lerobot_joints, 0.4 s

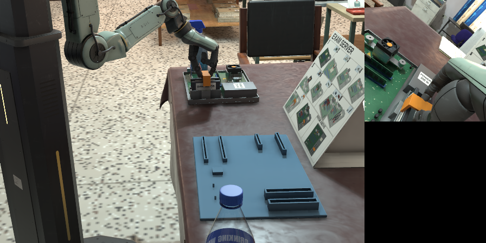R joints -5 -5 112 -28 -78 45, 531 -46 874, 3 -3 -100, 75 -66 4, 8, tips 18 37 148, 21 74 150, 8 54 76, -13 52 68. Torso joints 730. Base. Camera -669 -1157 1398, 64 66 -40, 71 -70 -2
{"j1.pos": -4.7, "j2.pos": -5.0, "j3.pos": 111.7, "j4.pos": -28.0, "j5.pos": -78.5, "j6.pos": 44.6, "grip.pos": 7, "thumb_x.pos": 18.3, "thumb_y.pos": 36.8, "thumb_z.pos": 147.8, "index_x.pos": 20.9, "index_y.pos": 74.4, "index_z.pos": 150.1, "middle_x.pos": 8.5, "middle_y.pos": 54.0, "middle_z.pos": 75.9, "ring_x.pos": -13.5, "ring_y.pos": 51.8, "ring_z.pos": 67.7, "t1.pos": 730.4, "forward.pos": 0.0, "left.pos": 0.0, "turn_left.pos": 0.0}

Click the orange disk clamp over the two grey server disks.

{"j1.pos": -4.7, "j2.pos": -5.5, "j3.pos": 109.5, "j4.pos": -28.4, "j5.pos": -76.2, "j6.pos": 45.9, "grip.pos": 0, "thumb_x.pos": 22.9, "thumb_y.pos": 73.6, "thumb_z.pos": 132.0, "index_x.pos": 28.4, "index_y.pos": 36.1, "index_z.pos": 131.0, "middle_x.pos": 8.4, "middle_y.pos": 54.0, "middle_z.pos": 75.9, "ring_x.pos": -13.5, "ring_y.pos": 51.8, "ring_z.pos": 67.7, "t1.pos": 730.4, "forward.pos": 0.0, "left.pos": 0.0, "turn_left.pos": 0.0}
